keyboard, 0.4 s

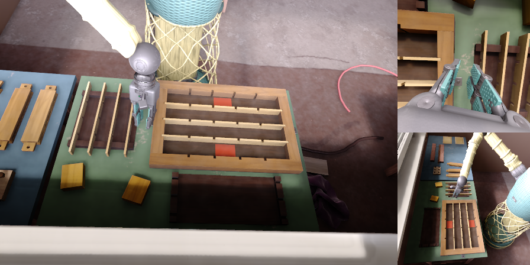R -106 753 486, -5 97 -24, -97 1 25, 26. Camera 836, 9 86 51, 99 -10 0

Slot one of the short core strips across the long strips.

> a39 f10 w3 k5 q10 j1
